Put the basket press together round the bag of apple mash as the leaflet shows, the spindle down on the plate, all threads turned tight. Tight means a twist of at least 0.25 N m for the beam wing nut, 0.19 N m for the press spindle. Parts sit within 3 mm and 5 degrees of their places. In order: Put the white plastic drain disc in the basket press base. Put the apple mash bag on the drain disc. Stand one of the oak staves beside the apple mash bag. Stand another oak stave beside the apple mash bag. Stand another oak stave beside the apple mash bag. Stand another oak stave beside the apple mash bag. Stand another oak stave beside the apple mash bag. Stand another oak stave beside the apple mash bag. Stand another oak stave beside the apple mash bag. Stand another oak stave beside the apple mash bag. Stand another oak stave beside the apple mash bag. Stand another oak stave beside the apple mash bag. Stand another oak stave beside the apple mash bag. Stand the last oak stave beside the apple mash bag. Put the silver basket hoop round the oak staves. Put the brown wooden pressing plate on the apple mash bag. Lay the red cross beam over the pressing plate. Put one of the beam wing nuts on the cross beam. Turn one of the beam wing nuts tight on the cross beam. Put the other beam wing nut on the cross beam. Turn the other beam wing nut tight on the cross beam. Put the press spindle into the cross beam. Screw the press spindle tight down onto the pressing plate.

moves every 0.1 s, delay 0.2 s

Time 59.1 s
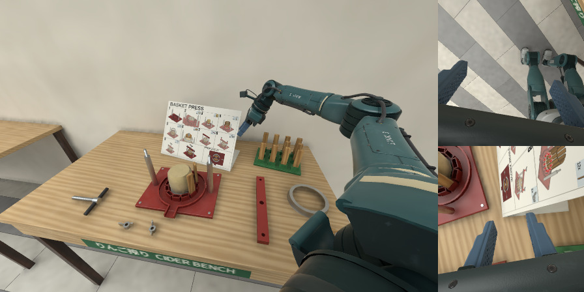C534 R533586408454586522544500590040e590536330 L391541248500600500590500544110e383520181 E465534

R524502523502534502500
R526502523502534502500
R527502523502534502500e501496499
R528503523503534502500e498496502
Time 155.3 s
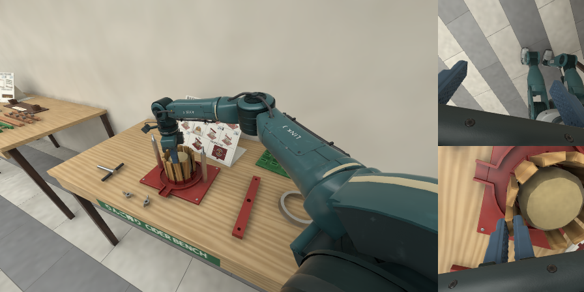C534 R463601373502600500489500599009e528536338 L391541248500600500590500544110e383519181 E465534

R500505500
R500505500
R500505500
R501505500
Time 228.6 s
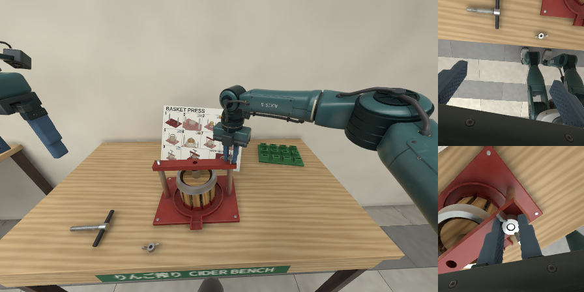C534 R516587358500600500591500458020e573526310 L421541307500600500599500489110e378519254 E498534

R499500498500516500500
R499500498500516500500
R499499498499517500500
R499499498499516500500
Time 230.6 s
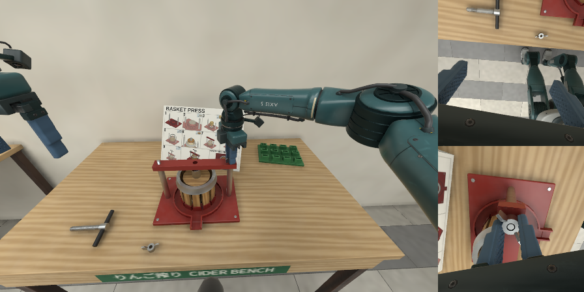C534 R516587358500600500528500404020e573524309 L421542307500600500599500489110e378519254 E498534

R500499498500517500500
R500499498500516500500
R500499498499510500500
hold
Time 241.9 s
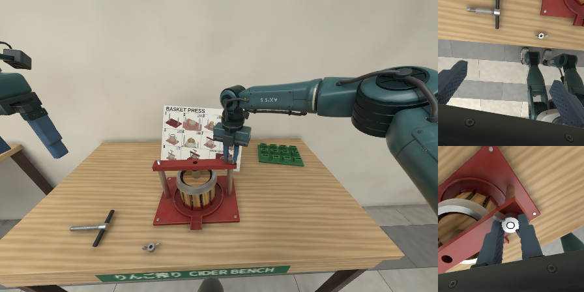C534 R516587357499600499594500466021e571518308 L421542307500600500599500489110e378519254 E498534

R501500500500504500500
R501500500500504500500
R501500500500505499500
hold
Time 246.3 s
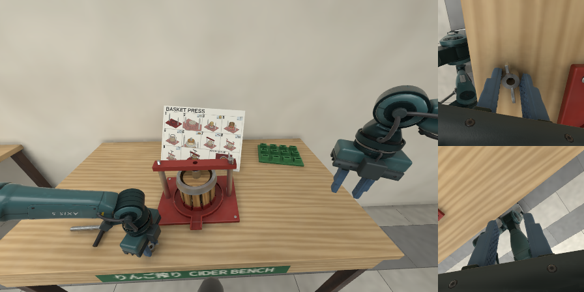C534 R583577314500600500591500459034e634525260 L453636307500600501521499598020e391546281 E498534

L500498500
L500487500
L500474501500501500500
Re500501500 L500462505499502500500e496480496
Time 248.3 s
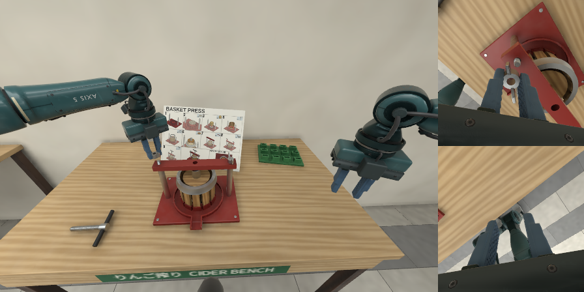C534 R583577314500600500591500459034e634525260 L453579354500600501578500563020e408523293 E498534

hold
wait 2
L499501500
L500503500
L500505501
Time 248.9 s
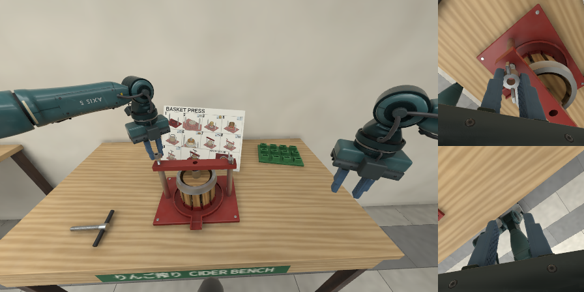C534 R583577314500600500591500459034e634525260 L453581355499600502577499563020e408524293 E498534

L500506501
L500506501
L501505500
L501505500
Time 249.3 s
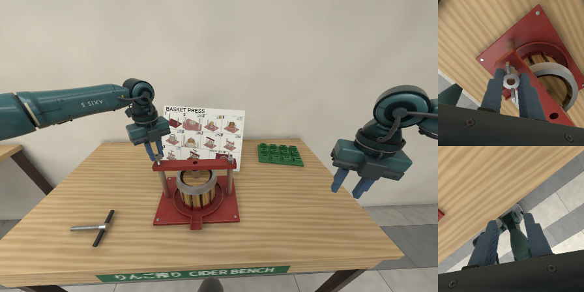C534 R583577314500600500591500459034e634525260 L453583355499600502577499563020e408526294 E498534

L500505500
L500506500
L500506500
L500506500
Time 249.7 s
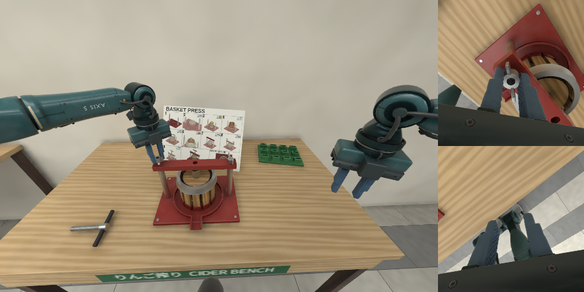C534 R583577314500600500591500459034e634525260 L454585355499600502577499563020e408527294 E498534

L500506500
L500508500
L500500500
hold
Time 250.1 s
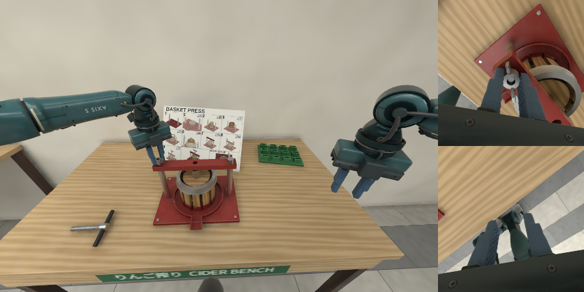C534 R583577314500600500591500459034e634525260 L454586355499600502577499563020e408527294 E498534

hold
hold
hold
hold
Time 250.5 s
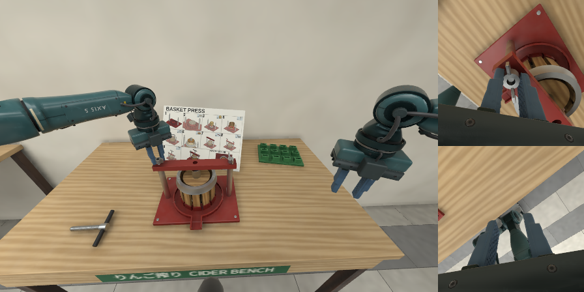C534 R583577314500600500591500459034e634525260 L454586355499600502577499563020e408527294 E498534

L500500500500519500500
L500500500500537501500
L500500500500544501500
L500500500500545500500
L499500500500545500500
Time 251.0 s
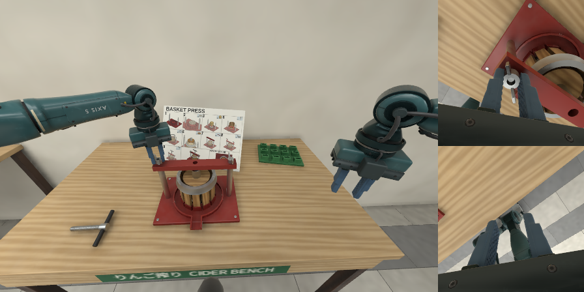C534 R583577314500600500591500459034e634525260 L454586355499600502597500525020e408528294 E498534

L499500500500545501500
L499500500500545501500
L500500500500545501500
L499500500500545501500e501500501
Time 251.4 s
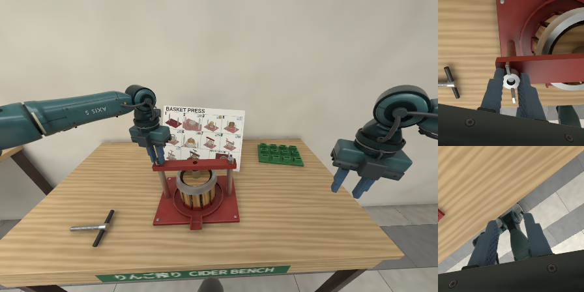C534 R583577314500600500591500459034e634525260 L454586355499600502591501459020e408530294 E498534

L499500500500542501500
L499500500500527501500
hold
hold
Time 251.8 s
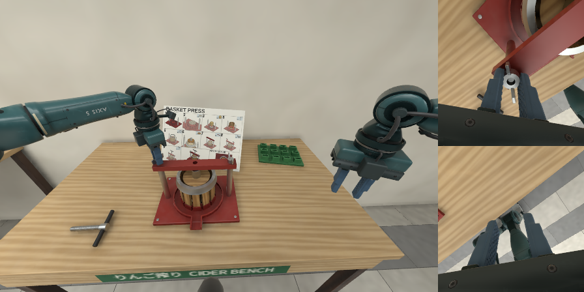C534 R583577314500600500591500459034e634525260 L454586355499600502556502417020e408530294 E498534

hold
L499500500500500500512
hold
hold
hold
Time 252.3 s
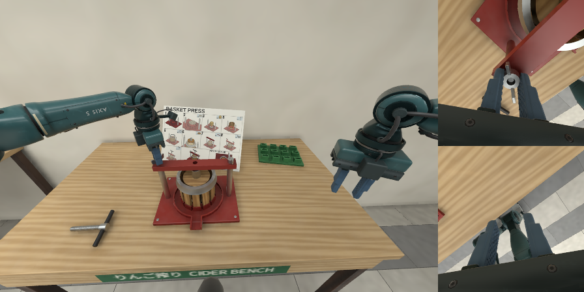C534 R583577314500600500591500459034e634525260 L453586355499600501554502416026e407530294 E498534

L501497500
L501491500
L501486500500499500500
L500484500499497500500
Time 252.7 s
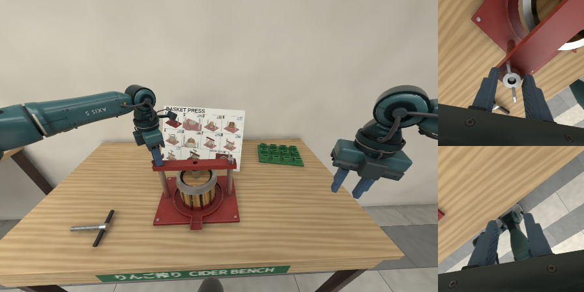C534 R583577314500600500591500459034e634525260 L453585355499600501555502416032e408530294 E498534

L495488499499495500468
L486495500499492500500
L482501503499489500500
L487506509499486499500
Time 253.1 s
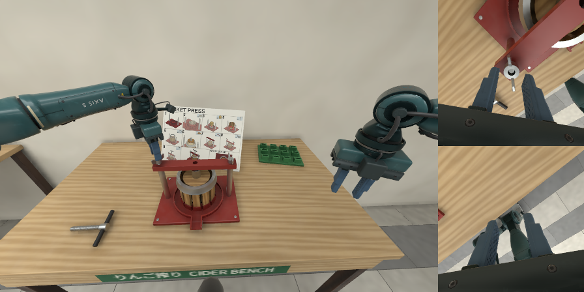C534 R583577314500600500591500459034e634525260 L452580355499600501559501419027e407528294 E498534

L498508513500486500500
L509507515500488500500
L517505511500490500500
L521502505500490500500
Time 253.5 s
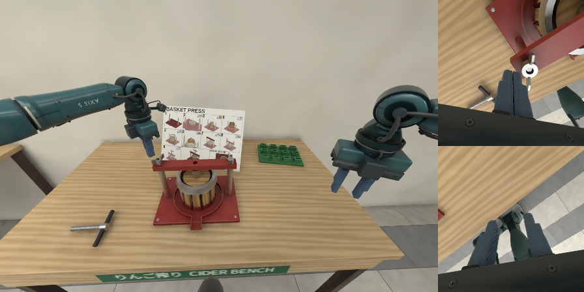C534 R583577314500600500591500459034e634525260 L449582359500600500574500432000e410529296 E498534

L521500498500490501500
L519500491500490500500
L517500484500491500500
L510499478500491500500e489493493
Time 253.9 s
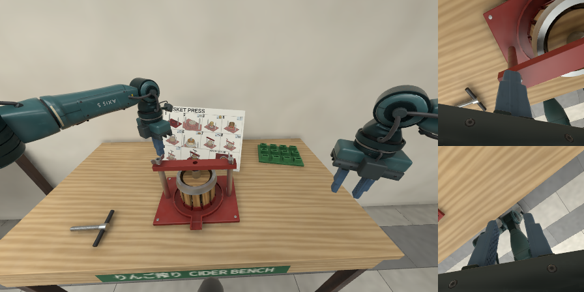C534 R583577314500600500591499459034e634525260 L457583359499600499584500446000e415529298 E498534

L500499477500490500500
L490500479500490500500
L483500484500490500500
L478500491500490500500
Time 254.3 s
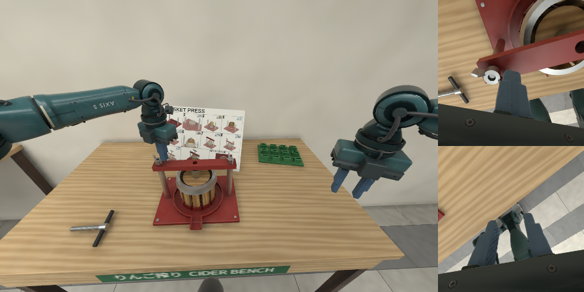C534 R583577314500600500591500459034e634525260 L458583351500600500591500459000e408527294 E498534

L477500500499490500500
L479501509499490500500
L483501516500490500500
L490501521500490500500
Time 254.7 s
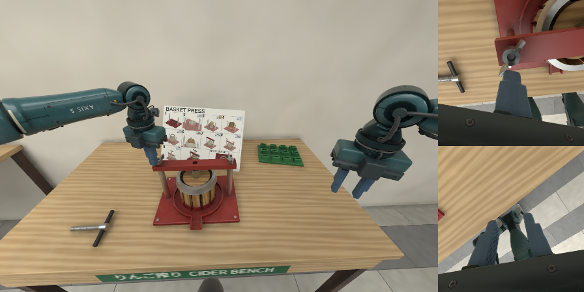C534 R583577314500600500591500459034e634525260 L451583349500600500596500471000e403527291 E498534

L500501522500490501500
L508501521500490501500
L515500517500490500500
L521500510500490500500
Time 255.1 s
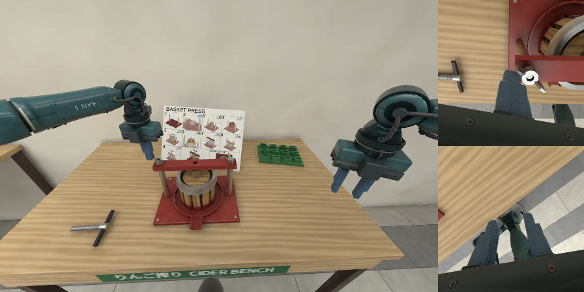C534 R583577314500600500591500459034e634525260 L448583358500600499599500486000e409528295 E498534

L523500501501490500500
L523500493501490500500
L518500486500491500500
L511500480500491500500
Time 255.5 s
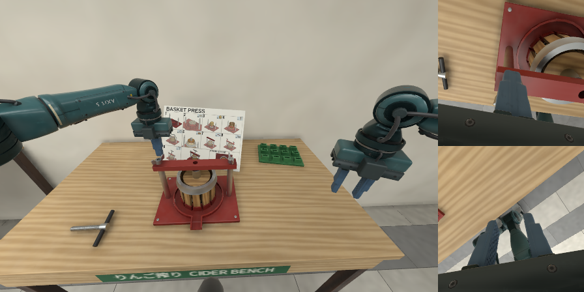C534 R583577314500600500591499459034e634525260 L456583361500600500600500501000e414528298 E498534

L502500478500490500500
L494500478500490500500
L486500482499490500500
L480500489499490500500
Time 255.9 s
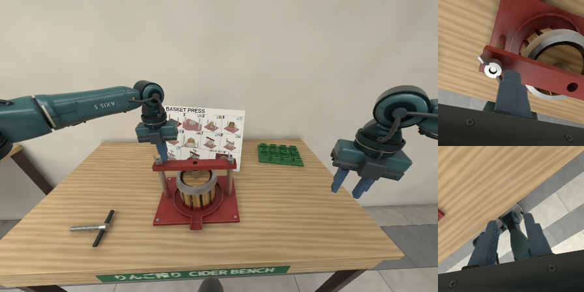C534 R583577314500600500591500459034e634525260 L459583351500600501599500517000e409527294 E498534

L478500496499490501500
L477500505500490501500
L481500513500490500500
L488501519499490500500
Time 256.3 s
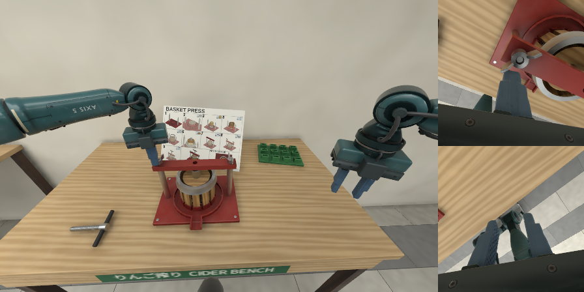C534 R583577314500600500591500459034e634525260 L450583350500600500595500532000e403527291 E498534

L496501522500490500500
L504501523500490501500
L513500519500490501500e523497513
L520500513501490500500
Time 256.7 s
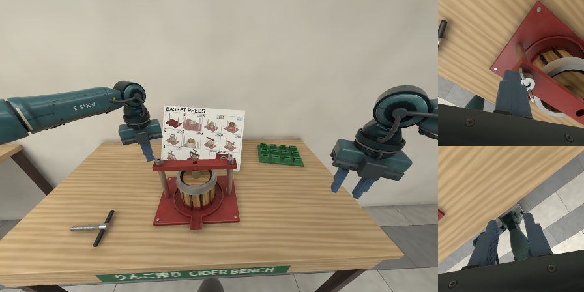C534 R583577314500600500591500459034e634525260 L448584358500600499589501546000e408528294 E498534

L523500506501490500500
L523500497500490500500
L519500488500490500500
L514500481501491500500
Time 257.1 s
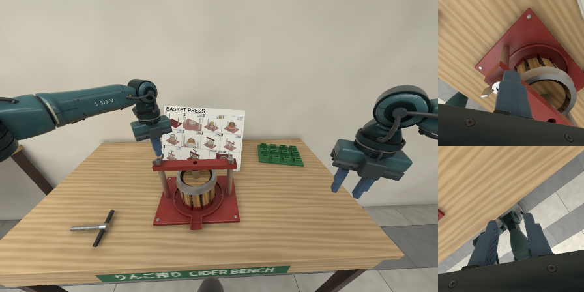C534 R583577314500600500591499459034e634525260 L455584361499600499582501557000e415527298 E498534

L507500478500491500500
L498500477500490500500
L488500481500490500500
L482500485499490499500
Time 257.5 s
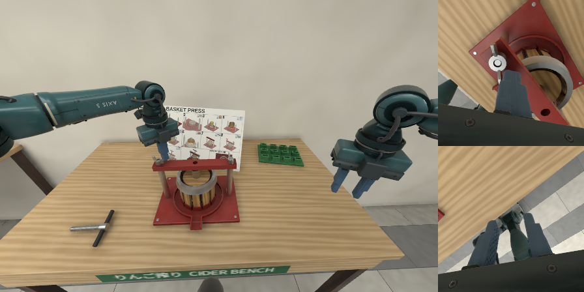C534 R583577314500600500591500459034e634525260 L460584353499600500573501568000e410525295 E498534

L478500493499490500500
L477500502499490500500
L479500510499490500500
L483501517499490501500
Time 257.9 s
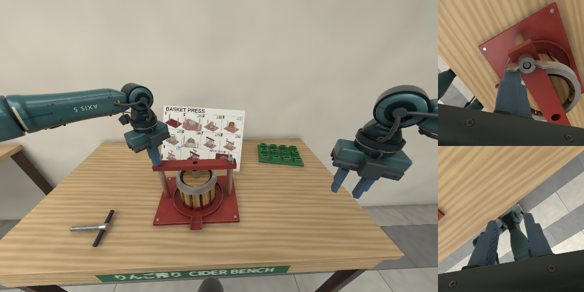C534 R583577314500600500591500459034e634525260 L451584349500600500561500579000e404525291 E498534

L492501521500490501500
L502501523500490500500
L510500520500490500500
L516500516501490500500
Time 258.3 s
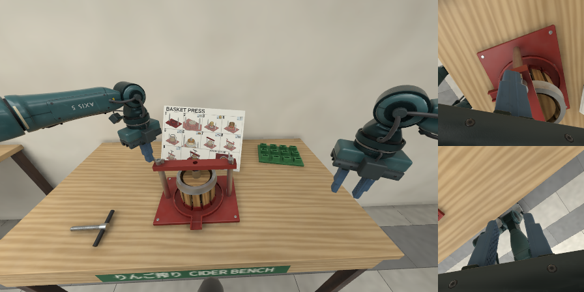C534 R583577314500600500591500459034e634525260 L447584356500600499550501587000e408526294 E498534

L522501508501490500500
L524501499500490500500
L521500491500490500500
L517499484501490500500
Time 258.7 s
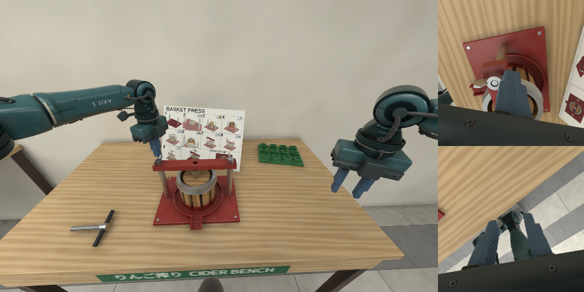C534 R583577314500600500591499459034e634525260 L454584361500600499536501593000e415526298 E498534

L509499480500490500500
L500500477500490500500
L492500479499490500500e483492488
L485500483499490500500e482494487
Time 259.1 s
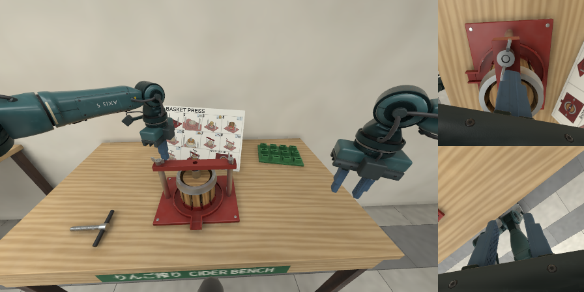C534 R583577314500600500591500459034e634525260 L460584354500600500521500598000e411525295 E498534

L480500491500491500500
L477500499499490500500
L480500503499492501500
hold
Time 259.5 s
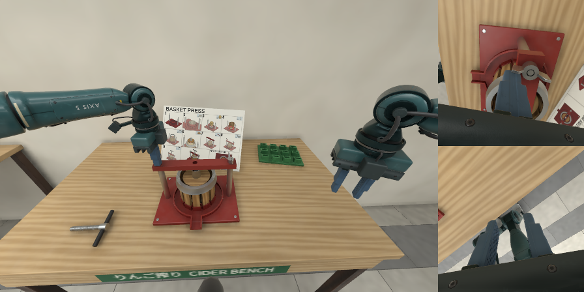C534 R583577314500600500591500459034e634525260 L453584349500600500507500600000e404523291 E498534

L497500501
hold
hold
L502494501
L505489503500500500532
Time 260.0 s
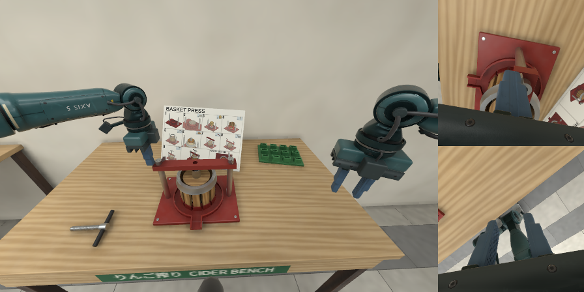C534 R583577314500600500591500459034e634525260 L449584349499600499502501600000e404523290 E498534

L509491511
L512497518
L509503514
L503506505
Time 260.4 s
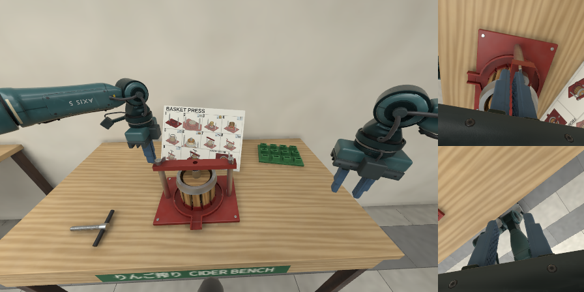C534 R583577314500600500591500459034e634525260 L453581354499600499502501600019e408522293 E498534

L500510500
L500513499
L500513500
L500509501
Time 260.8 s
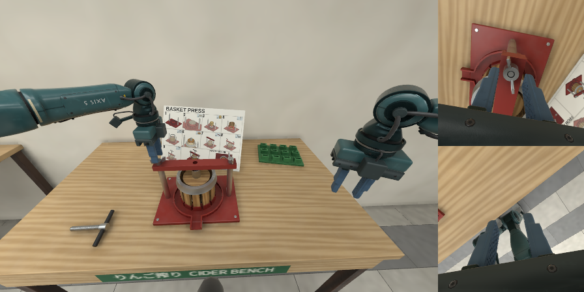C534 R583577314500600500591500459034e634525260 L454585355499600499502501600032e410524294 E498534

L500505500
hold
hold
L499500500500500499475
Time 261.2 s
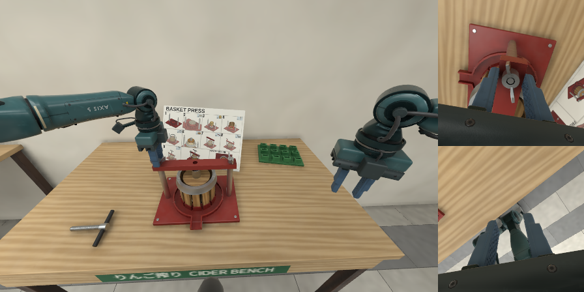C534 R583577314500600500591500459034e634525260 L454588355499600500502500600032e409525295 E498534

hold
L500500500
hold
L501499500500503500500
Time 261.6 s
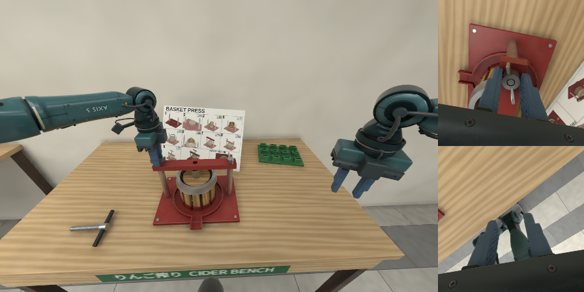C534 R583577314500600500591500459034e634525260 L453588355500600500502500600020e409526294 E498534

L500499500501519500500
L500499500501536500500
L500499500500544500500
L500499500500545499500
